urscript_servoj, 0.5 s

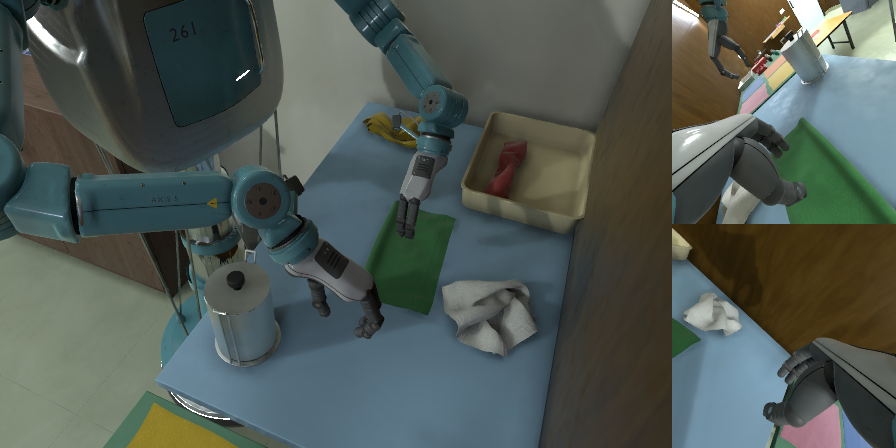R joints 64 40 -84 94 39 -54 53, 530 -160 993, 0 0 -100, 97 25 0, 41, tips 15 19 124, 21 75 125, 4 75 125. L joints 31 34 -47 81 75 -53 -52, 443 157 888, 1 -4 -100, -32 95 -4, 51, tips 15 -14 124, 21 -80 126, 4 -80 126. Torso joints 458. Base. Camera 791 -495 1582, -45 55 -70, 77 63 0
servoj([1.1245, 0.6921, -1.4577, 1.6490, 0.6780, -0.9488, 0.9166]) # right
rq_move(146) # right
set_thumb([0.015, 0.019, 0.124]) # right
set_index([0.021, 0.075, 0.125]) # right
set_middle([0.004, 0.075, 0.125]) # right
servoj([0.5444, 0.5970, -0.8287, 1.4131, 1.3046, -0.9322, -0.9122]) # left
rq_move(119) # left
set_thumb([0.015, -0.014, 0.124]) # left
set_index([0.021, -0.080, 0.126]) # left
set_middle([0.004, -0.080, 0.126]) # left
set_torso([0.458])
set_base([0.000, 0.000, 0.0000])

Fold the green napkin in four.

servoj([1.1248, 0.6903, -1.4582, 1.6458, 0.6788, -0.9477, 0.9150]) # right
set_index([0.021, 0.074, 0.125]) # right
set_middle([0.004, 0.074, 0.125]) # right
servoj([0.5470, 0.5603, -0.8370, 1.3422, 1.3066, -0.9168, -0.9563]) # left
rq_move(118) # left
set_index([0.021, -0.081, 0.126]) # left
set_base([0.000, 0.000, 0.0004])
